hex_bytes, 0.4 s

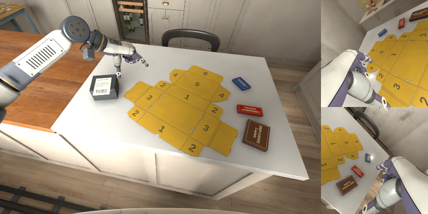R 397 180 204, 0 100 0, -1 0 100, 72, tips 15 -12 123, 15 105 124, 6 44 75, -10 40 66, -21 38 60. L -109 381 482, 20 98 7, -92 21 -34, 72, tips 15 12 123, 15 -105 124, 6 -44 75, -10 -40 66, -22 -39 59. Base. Head 0 52. Camera 592, 0 79 62, 100 0 0

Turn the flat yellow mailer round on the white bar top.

9C7ABFBFF75586F3E055280384F81A7FC7AC8168008008008008008008008008007FE86E9FF80080080065180279881A80187A8178008007F4800800800800800800800800800800800
